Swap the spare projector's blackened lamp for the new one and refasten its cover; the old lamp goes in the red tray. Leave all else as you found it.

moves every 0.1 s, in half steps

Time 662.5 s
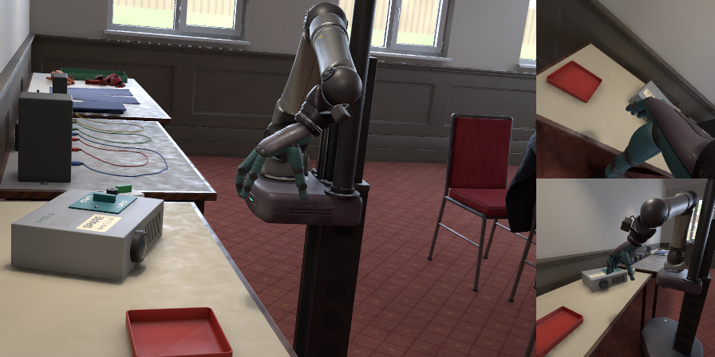C513 R510580564500600500402500481096t515488623i521606624m504606625r487607622l472604602e534500656

R500500502
Rm500498500
Ri498500500m500481499r500489501l500498501
Ri496500500m500456485r500458494l502476507
Ri495500500m502446462r502437467l506446496
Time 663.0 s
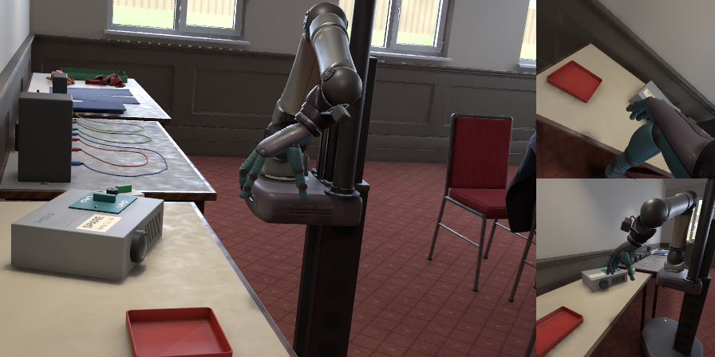C513 R510580564500600500402500481091t515488623i519605624m504582622r487588622l472597606e534500656

R498498502m502461457r503451448l507440468
Ri498500500m502484470l505463455
Rl501490466
Rm500499494
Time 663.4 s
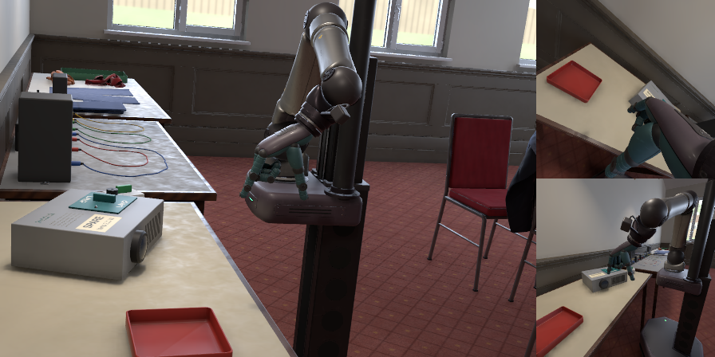C513 R510580564500600500402500481072t515488623i515605624m506544579r490539571l479538566e534500656

Rt500501500i500499500m500500496r500501495l500501494
R490500510t500512501i500489501m500500497
R474502523t500515501i500487501
R447504544498502500500t500514501i500485501
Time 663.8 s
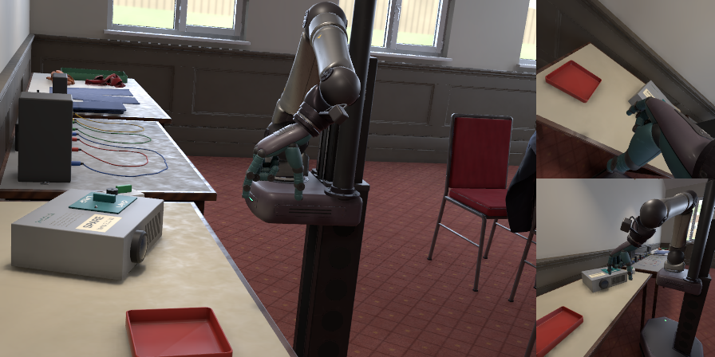C513 R509580565500600500402500481056t515498624i515595625m506544575r490540566l479539560e533500657

R418504563498504500500t500513500i500486500
R395506581500506500500t500513500i500487500
R380508592500506500500t500513500i500488500
R373510599500506500500t500501500i500498500
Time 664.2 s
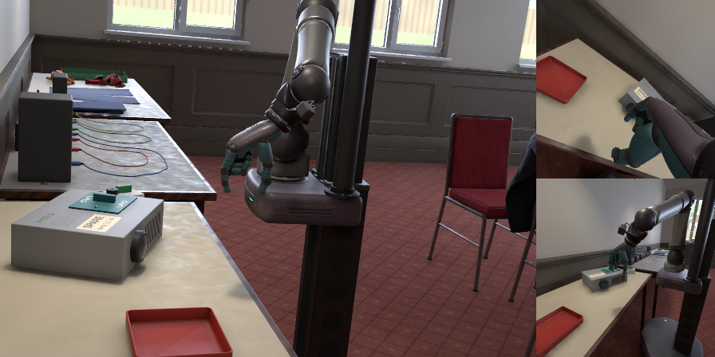C513 R494581577500600500401500484032t515514624i515578625m506544574r490540566l479539560e528495666

R369512600500506500500t501514498i501485498m500500498r500500498l500501498
R370512602500506500500t500502500i500497500m500499500r500499500l500501500
R370512602500506500500t499503500m500500501r500500501
R370510602500506500500t501511498i501489498m500500499r500500499l501500500
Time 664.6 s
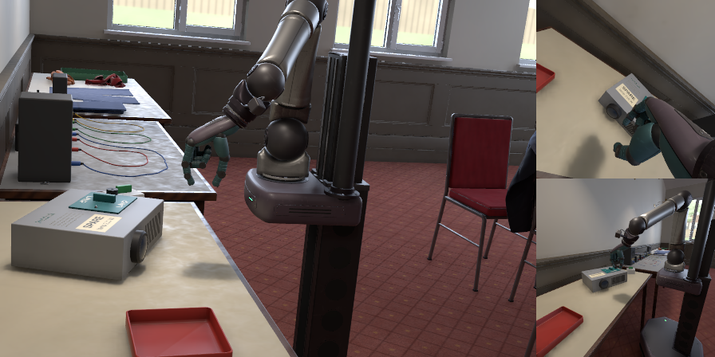C513 R472584593500600500401500487023t515520624i516572625m506543574r490540566l478540559e522492676

R370510602500506500500t500501500i499501500m500501500r500501500l501499500
R370510602500506502500t500498501
R370510602500506502500t499494501m500500501r500500501
R370510602500506502500
